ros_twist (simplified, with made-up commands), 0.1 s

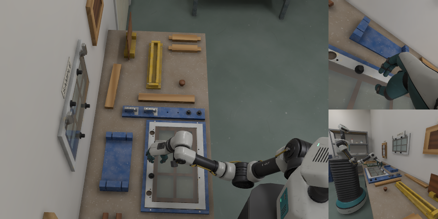R 561 -269 76, 1 0 -100, 100 -7 1, 26, tips 15 26 124, 24 68 125, 6 68 125, -10 39 62, -22 40 57. Base. Camera 467 537 1657, 5 -57 -82, -99 -13 3

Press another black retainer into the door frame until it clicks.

twist: {linear: {x: -0.073, y: -0.222, z: -0.006}, angular: {x: 0.00, y: 0.00, z: 0.00}}
gripper: {position: 0.026}
thumb: {thumb_x: 0.000, thumb_y: 0.000, thumb_z: 0.000}
index: {index_x: 0.001, index_y: -0.011, index_z: 0.003}
middle: {middle_x: 0.000, middle_y: 0.000, middle_z: 0.000}
ring: {ring_x: 0.000, ring_y: 0.000, ring_z: 0.000}
little: {little_x: 0.000, little_y: 0.000, little_z: 0.000}
cmd_vel: {linear: {x: 0.000, y: 0.000}, angular: {z: 0.00}}
